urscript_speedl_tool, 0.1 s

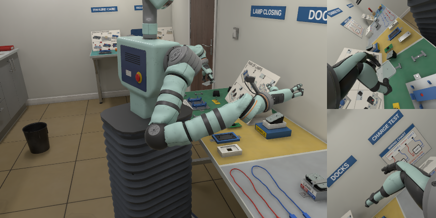R 402 290 862, 42 -5 91, 91 -5 -42, 81, tips 13 -10 103, 18 89 104, 3 90 105. L 253 479 1541, 7 100 1, -50 3 87, 26, tips 14 -14 91, 13 -66 92, 5 -38 53. Base. Camera 652, -2 38 92, 100 4 0

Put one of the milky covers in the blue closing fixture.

speedl(in_tool([0.000, 0.000, 0.000, 0.00, 0.00, 0.00]), a=5) # right
rq_move(0) # right
set_thumb([0.000, 0.000, 0.000]) # right
set_index([0.000, 0.000, 0.000]) # right
set_middle([0.000, 0.000, 0.000]) # right
speedl(in_tool([0.035, 0.092, 0.093, -0.02, 0.19, 0.48]), a=5) # left
rq_move(221) # left
set_thumb([0.000, 0.000, 0.000]) # left
set_index([0.000, 0.000, 0.000]) # left
set_middle([0.000, 0.000, 0.000]) # left
set_base([0.000, 0.000, 0.00])
